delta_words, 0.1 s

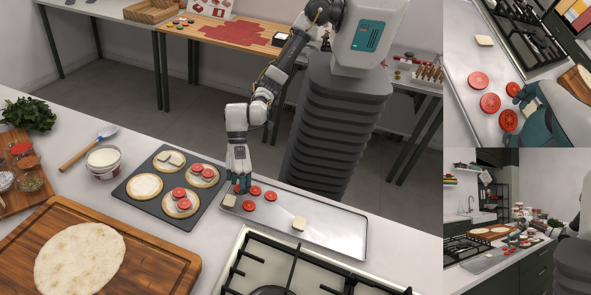R 107 721 686, 0 100 0, 13 0 -99, 51, tips 15 14 124, 24 80 125, 6 79 125, -9 40 66, -22 39 60. Base. Camera 758, 4 64 77, 100 -6 0

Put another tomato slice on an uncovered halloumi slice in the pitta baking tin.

R down 17 away 1 tipaway 0 open 1t500500500i500500500r500500500l500500500
